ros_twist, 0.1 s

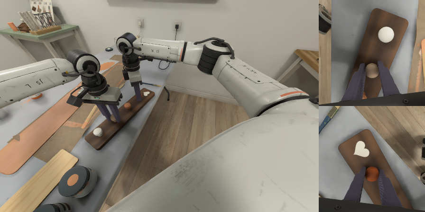R 558 -158 39, 0 0 -100, -98 21 0, 30. L 480 -5 39, 0 1 -100, 59 81 0, 30. Base. Camera 137 -40 437, 57 -34 -75, -51 -86 0

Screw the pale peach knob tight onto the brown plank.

right_twist: {linear: {x: 0.000, y: 0.000, z: 0.000}, angular: {x: 0.00, y: 0.00, z: 0.00}}
right_gripper: {position: 0.042}
left_twist: {linear: {x: 0.000, y: 0.000, z: 0.000}, angular: {x: 0.00, y: 0.00, z: 0.00}}
left_gripper: {position: 0.042}
cmd_vel: {linear: {x: 0.000, y: 0.000}, angular: {z: 0.00}}
